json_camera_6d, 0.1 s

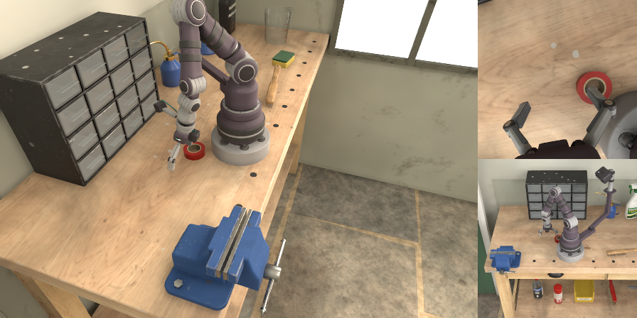R -156 -7 896, -23 65 72, 34 -64 69, 92. Camera 628, 1 -75 -66
{"arm": {"position": [-0.156, -0.007, 0.896], "rotation": [-0.911, -0.406, 0.072, 0.341, -0.643, 0.686], "gripper": 0.092}}

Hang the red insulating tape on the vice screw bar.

{"arm": {"position": [-0.151, -0.017, 0.905], "rotation": [-0.941, -0.271, 0.202, 0.333, -0.654, 0.679], "gripper": 0.092}}
